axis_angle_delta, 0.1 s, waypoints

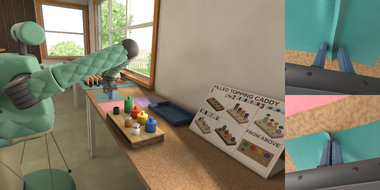R 609 183 794, 0 0 -100, -100 7 -1, 2. L 623 382 793, 0 0 -100, -100 7 0, 26. Base. Camera 216 -1124 1235, 46 84 -29, 89 -46 5

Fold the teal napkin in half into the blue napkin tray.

right position: 0.0 -0.1 -0.3; rotation: -0.87 0.27 0.41 0.4; gripper: 0.3
left position: 0.0 0.0 -0.3; rotation: 0.24 0.97 0.08 0.4; gripper: 2.1
base: 0.0 0.0 0.0
